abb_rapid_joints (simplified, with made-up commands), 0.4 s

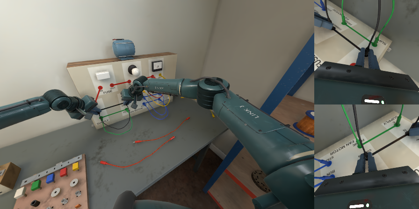R joints 92 10 -102 57 -85 41 -143, 677 33 140, 47 45 -76, -28 89 35, 10. L joints 90 46 -96 90 74 -47 77, 628 188 139, 58 -28 -77, -27 82 -51, 12. Torso joints 335. Base. Head -14 35. Camera 115 -21 500, 79 -20 -57, -24 -97 0
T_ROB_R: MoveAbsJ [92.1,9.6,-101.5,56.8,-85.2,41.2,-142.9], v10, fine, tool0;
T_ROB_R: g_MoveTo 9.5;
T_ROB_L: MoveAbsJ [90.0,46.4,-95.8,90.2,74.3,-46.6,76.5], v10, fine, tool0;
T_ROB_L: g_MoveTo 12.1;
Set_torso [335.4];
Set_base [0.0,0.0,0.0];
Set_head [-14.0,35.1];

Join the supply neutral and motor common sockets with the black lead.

T_ROB_R: MoveAbsJ [92.1,9.6,-101.5,56.9,-85.2,41.2,-142.8], v10, fine, tool0;
T_ROB_R: g_MoveTo 24.5;
T_ROB_L: MoveAbsJ [90.0,46.5,-95.7,90.4,74.2,-46.6,76.6], v10, fine, tool0;
T_ROB_L: g_MoveTo 25.3;
Set_base [0.1,0.0,0.0];
Set_head [-14.1,35.0];
